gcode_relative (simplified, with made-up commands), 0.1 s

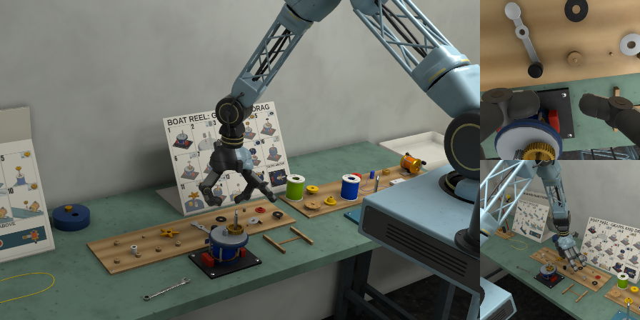R 715 93 101, -1 1 -100, -30 -95 0, 37, tips 0 -32 158, 30 124 157, 0 29 160, -30 124 157. Base. Camera -475 1153 926, 68 -62 -40, -65 -75 7

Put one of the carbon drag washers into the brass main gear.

G91 G1 X10.2 Y-5.9 Z-7.5 A0.1 B0.2 C-8.8 S36.1
